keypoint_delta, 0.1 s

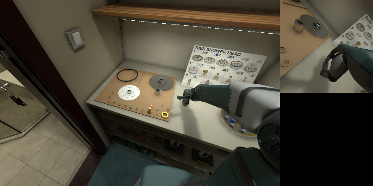R 282 541 443, 0 100 0, 22 0 98, 4, tips 18 33 106, 18 60 108, 6 45 64. Base. Camera 581, 0 71 70, 100 0 0

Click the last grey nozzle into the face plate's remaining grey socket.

R557498493499500503501500493t500502499i501496498m500500500 B500500500
